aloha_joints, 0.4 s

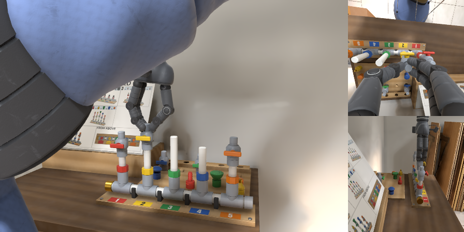R joints 129 31 -106 127 -66 31 85, 553 -38 1046, -5 11 -99, -23 97 12, 5, tips 0 -13 176, 15 12 177, -15 17 178. Torso joints 568. Camera -35 -471 1168, 85 51 -14, 51 -86 -1
[2.245, 0.543, -1.851, 2.215, -1.158, 0.540, 1.489, 0.03, 0.000, -0.013, 0.176, 0.015, 0.012, 0.177, -0.015, 0.017, 0.178, 0.568]

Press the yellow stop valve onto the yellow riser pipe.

[2.238, 0.535, -1.869, 2.220, -1.145, 0.520, 1.494, 0.00, 0.000, 0.005, 0.168, 0.015, 0.000, 0.172, -0.015, 0.002, 0.172, 0.567]
